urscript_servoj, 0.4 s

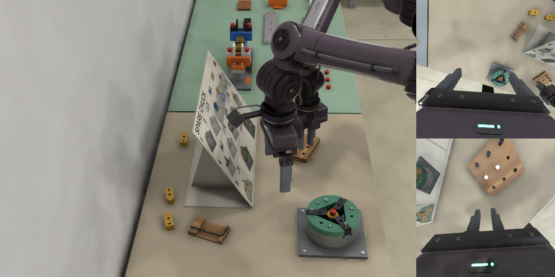R joints 87 75 -122 122 -59 -18 24, 315 -309 99, 0 0 -100, -95 -30 0, 23. L joints 123 19 -116 92 -76 31 159, 506 80 368, 0 0 -100, 0 -100 0, 110. Torso joints 891. Base. Camera 757 979 1161, -10 -79 -61, -98 16 -5
servoj([1.5157, 1.3069, -2.1379, 2.1247, -1.0308, -0.3226, 0.4265]) # right
rq_move(201) # right
servoj([2.1540, 0.3347, -2.0203, 1.5984, -1.3183, 0.5385, 2.7782]) # left
rq_move(0) # left
set_torso([0.891])
set_base([0.000, 0.000, 0.0000])

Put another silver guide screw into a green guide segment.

servoj([1.5028, 1.4940, -2.1562, 1.9806, -0.9572, -0.2507, -0.3451]) # right
servoj([2.1532, 0.3348, -2.0220, 1.5959, -1.3178, 0.5388, 2.7752]) # left
set_base([0.000, 0.000, 0.0001])
